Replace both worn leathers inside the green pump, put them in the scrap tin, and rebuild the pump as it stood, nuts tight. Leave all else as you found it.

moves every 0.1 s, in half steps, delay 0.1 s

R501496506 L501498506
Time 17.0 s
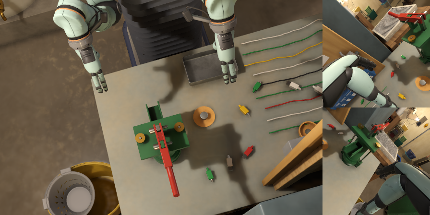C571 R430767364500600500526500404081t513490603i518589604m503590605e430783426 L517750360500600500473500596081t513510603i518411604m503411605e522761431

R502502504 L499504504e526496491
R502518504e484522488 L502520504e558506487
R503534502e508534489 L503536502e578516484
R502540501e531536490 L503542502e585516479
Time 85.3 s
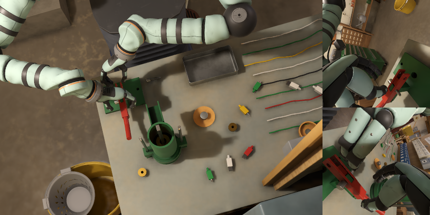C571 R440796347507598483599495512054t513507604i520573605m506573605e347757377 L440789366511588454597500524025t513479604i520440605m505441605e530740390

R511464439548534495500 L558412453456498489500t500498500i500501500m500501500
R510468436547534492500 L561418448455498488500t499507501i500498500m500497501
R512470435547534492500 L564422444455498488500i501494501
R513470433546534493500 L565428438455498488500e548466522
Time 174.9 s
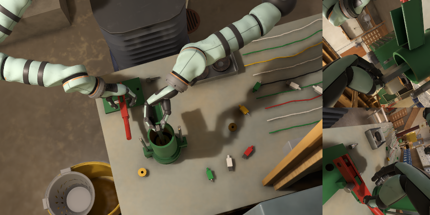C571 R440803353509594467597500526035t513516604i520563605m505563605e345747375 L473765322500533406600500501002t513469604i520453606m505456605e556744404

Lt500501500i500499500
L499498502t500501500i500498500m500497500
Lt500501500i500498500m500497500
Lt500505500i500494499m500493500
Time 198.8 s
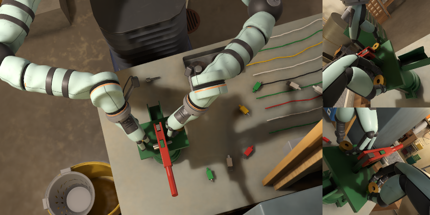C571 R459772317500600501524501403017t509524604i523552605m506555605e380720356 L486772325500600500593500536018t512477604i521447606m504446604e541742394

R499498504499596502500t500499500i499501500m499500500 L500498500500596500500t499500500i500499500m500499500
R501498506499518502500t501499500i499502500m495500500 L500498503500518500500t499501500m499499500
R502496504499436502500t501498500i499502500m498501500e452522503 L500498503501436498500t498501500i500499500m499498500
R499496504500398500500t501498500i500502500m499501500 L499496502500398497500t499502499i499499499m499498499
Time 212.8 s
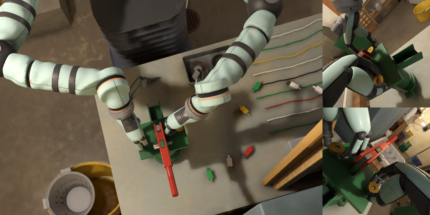C571 R459772318501600501514501401023t512524604i520558606m505559606e383717356 L486773325501600500597499526019t517476604i520445605m505443605e540737393

R500498500498562503500t498499500i500500499m500500499 L500496500500562503500t499501500i501500500m499499500
R497496500499472502500t499498500i500501500m500501500 L498498499499474502500t499502499i500500499m500499499
R498496503499412502500t500498500i500502500m500502500 L497496500498412499500t498502500i500499500m500498500
R498494503500392500500t500497500i500503500m500503500 L498496503500392500500t499502500i499499500m500497500
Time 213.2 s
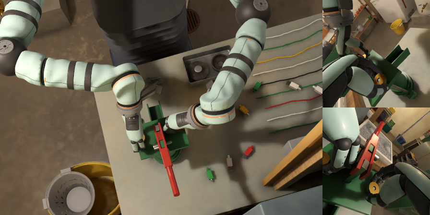C571 R459773318499600501528501404026t511521604i521559605m505561606e382718356 L487773324501600500591499541025t516479604i521442605m505442604e541737394

R497496500500390500500i500503500m500503500 L498496506499390502500t499503500i499498500m500496500
R497496500498390499500i500502500 L498496503499392502500
R498496499500390497500t501498500m500499500 L498496503499392502500m500500499
R500496497500390497500t501498500m500499500 L499496502499390502500t498502500i500499500m500501500
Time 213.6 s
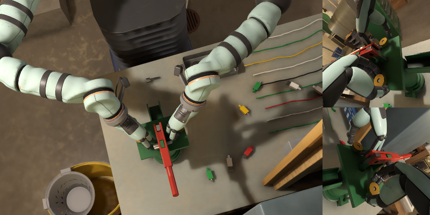C571 R459772318499600501585502447031t511519604i521561605m505563605e372726358 L486773325501600501542499591029t516481604i520440605m504439604e549729397

R498498499500390497500i499500500 L500496500499390502500i500499500m501500501
R500498500501390498500t501498500 L499496502500390500500t498501500i500499500
R502498501501390498500t501504500i499495500m500495500 L500496503500390497500t498496500i500504500m501503501
R502496504501390498500i500495500m500495500 L500496503500390497500m500504500
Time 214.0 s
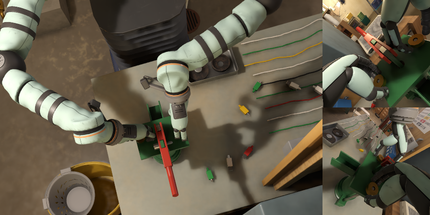C571 R459773317500600500593500537028t512519604i520559605m505559605e382734356 L486773324499600500452499588028t513481604i520441605m506440605e537720392

R504496505500414500500m500496500 L500494503498414499500m500505500
R504496505500458500500t501503499m500498499 L502494504500458497500t500497500i500501500m500502500
R501496506499488502500t502516496i499492498m500492497 Lt502483495i499507498m500507497
R501496506t503529488i498486495m499487494 Lt503469488i498513496m499513494
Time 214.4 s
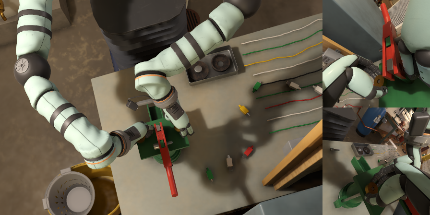C571 R459772317501600500579499562023t513521604i520556605m505557605e394734355 L486773325500600500429500570023t513479604i520444605m506443605e527716389

Rt503531487i498486495m499486494 L500496503500500500500t504467485i498515494m499515492
R502496504500526503500t502529488i498486495m499485494 L500496503500524500500t503470488i498515495m499515494
R502496504500570503500t502525490i498488496m500487495 L502496504500568500500t502473490i498514496m500514495
R502496504500600500500t501521493i499490497m501490497 L502496504502600501500t502477491i498511497m500511496e583534529
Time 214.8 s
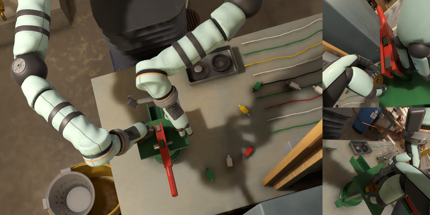C571 R459773317499600500595501532020t513523604i520555605m504555604e387734355 L486773325500600501456500590020t513477604i520445605m505444605e533719390

R500496503498608499500t501516495i499493498m501493498 L502496504502610501500t501482494i499508498m500509497
R500496503498610499500t500511497i499495499m501495499 L502498504499610502500t500487496i499506498m500507498
R500498503500610500500t500508498i499497499m500496498 L503498502499610502500t499491498i500504499m500505499
R499496504501608498500t501506499i499498500m500497499 L503498502500610503500t499494499i500503499m500504499
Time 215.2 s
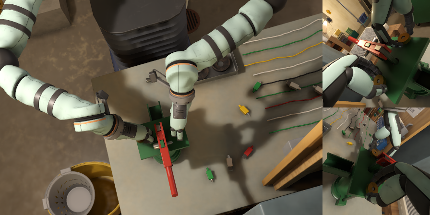C571 R459773317499600500592501461021t511522604i520555605m506557605e372727358 L486773325501600501527499596021t513477604i520444605m505443605e548727397

R499496504498608499500t501504499i500499500m500497499 L502498501500610503500t499496499i500502500m500503499
R499498502500610500500t502503500 L502498501499610502500t499497499m500502499
R499498502500612500500t502504499i499497499 L502498501499612502500t499497499i500501500
R499498502499612502500t501502500i499498500m500497500 L502498501500610503500t499499500m500501500
